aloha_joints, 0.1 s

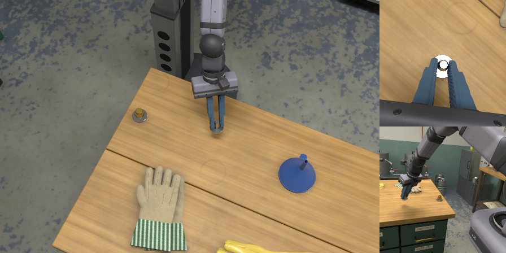R joints 68 50 84 16 21 155, 312 -557 962, 25 -37 -90, -83 -56 -1, 18. Torso joints 914. Camera 479 -1149 2248, -17 39 -91, 91 40 0
[1.190, 0.878, 1.462, 0.278, 0.365, 2.698, 0.14, 0.914]

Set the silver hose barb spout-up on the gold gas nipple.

[1.266, 0.827, 1.527, 0.268, 0.347, 2.724, 0.07, 0.914]
